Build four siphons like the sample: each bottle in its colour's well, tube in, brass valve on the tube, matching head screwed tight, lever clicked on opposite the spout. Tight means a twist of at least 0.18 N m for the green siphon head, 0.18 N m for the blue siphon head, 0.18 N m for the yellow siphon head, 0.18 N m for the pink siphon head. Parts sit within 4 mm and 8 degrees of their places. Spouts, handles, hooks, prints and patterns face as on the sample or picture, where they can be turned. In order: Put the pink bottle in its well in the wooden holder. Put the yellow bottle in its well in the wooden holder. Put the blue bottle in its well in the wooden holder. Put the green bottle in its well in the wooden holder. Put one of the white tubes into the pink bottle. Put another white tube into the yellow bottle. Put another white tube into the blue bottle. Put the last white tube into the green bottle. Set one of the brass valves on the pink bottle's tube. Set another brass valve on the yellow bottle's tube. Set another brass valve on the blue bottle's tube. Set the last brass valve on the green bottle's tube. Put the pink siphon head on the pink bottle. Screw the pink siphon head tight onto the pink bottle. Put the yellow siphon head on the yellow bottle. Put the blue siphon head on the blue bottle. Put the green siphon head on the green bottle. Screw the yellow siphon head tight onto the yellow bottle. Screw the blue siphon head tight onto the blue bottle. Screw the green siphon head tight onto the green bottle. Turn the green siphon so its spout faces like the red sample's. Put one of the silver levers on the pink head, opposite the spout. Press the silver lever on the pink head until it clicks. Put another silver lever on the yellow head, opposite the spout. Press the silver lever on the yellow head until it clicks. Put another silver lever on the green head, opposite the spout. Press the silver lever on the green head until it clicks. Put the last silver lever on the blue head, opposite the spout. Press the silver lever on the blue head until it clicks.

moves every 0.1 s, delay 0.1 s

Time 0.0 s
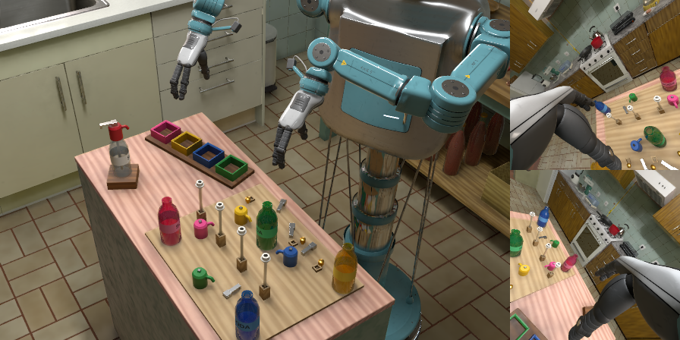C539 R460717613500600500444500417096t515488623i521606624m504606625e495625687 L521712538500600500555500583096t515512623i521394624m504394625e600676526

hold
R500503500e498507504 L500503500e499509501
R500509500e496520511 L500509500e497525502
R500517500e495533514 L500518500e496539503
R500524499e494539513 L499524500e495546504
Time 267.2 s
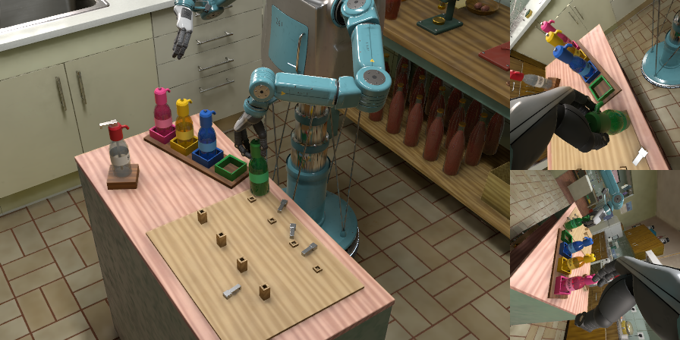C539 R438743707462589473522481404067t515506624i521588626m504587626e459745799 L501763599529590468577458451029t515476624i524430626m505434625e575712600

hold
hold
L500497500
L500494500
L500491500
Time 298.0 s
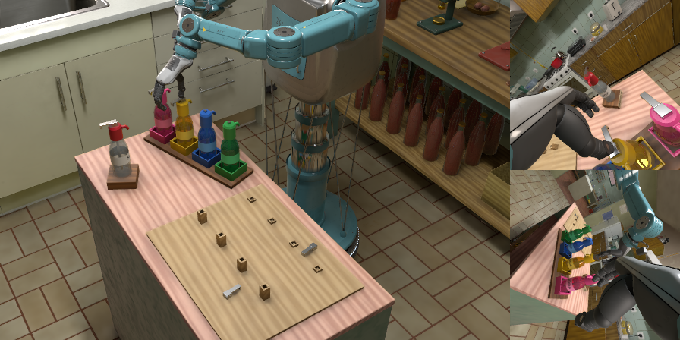C539 R438743707462589473522481404067t515506624i521588626m504587626e459745799 L440747642502600503565497576059t516490624i524416625m507416625e520695624

L511469489497501502500t500500501
L522480477t499503500e524486478
L531494466500501501500
L536507461500502500500t499502499
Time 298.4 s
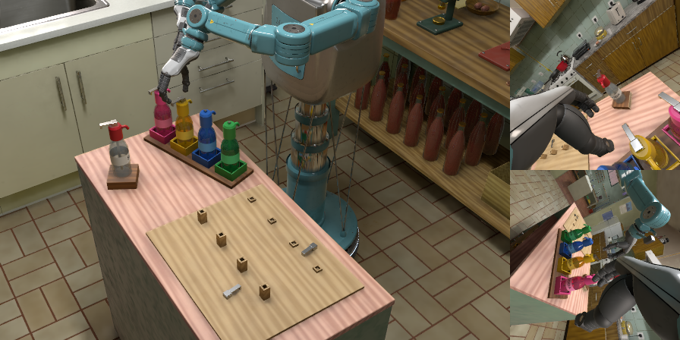C539 R438743707462589473522480404067t515506624i521588626m504587626e459745799 L445738637500600500566500575058t516489625i524416625m507416625e525690619

L537513461
L537515462500501499500
L537516462500502500500e546507478
L537516460500502500500e548505481
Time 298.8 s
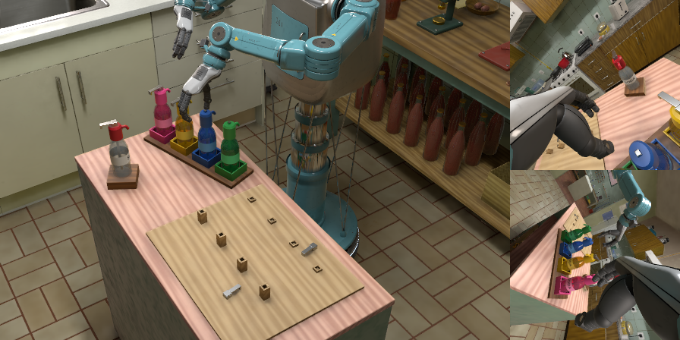C539 R438743707462589473522480404067t515506624i521588626m504587626e460745799 L462743618500600500567501574060t516491624i524416625m507416625e543693606

L537516460
L536516461500501499500
L536515462500502500500
L537515461
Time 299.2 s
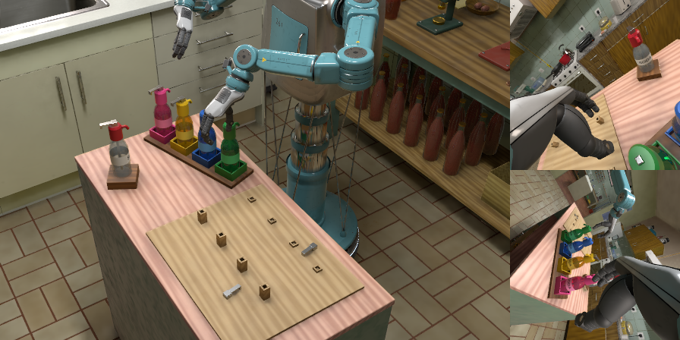C539 R438743707462589473522481404067t515506624i521588626m504587626e459745799 L476749603500600500569500572060t515491624i524416625m507416625e563696599

L537515461500501500500
L537516461500501499500e539501501
L536516461500501499500e536499503
L536515461500502500500
